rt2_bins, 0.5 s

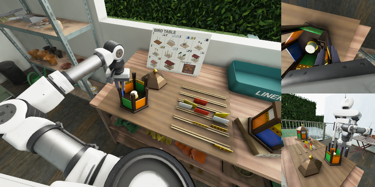R 654 202 124, -1 0 -100, -19 98 0, 19. Base. Camera 247 14 576, 65 12 -75, 18 -98 0

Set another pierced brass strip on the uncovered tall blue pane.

0 128 128 142 128 128 128 208 128 128 128
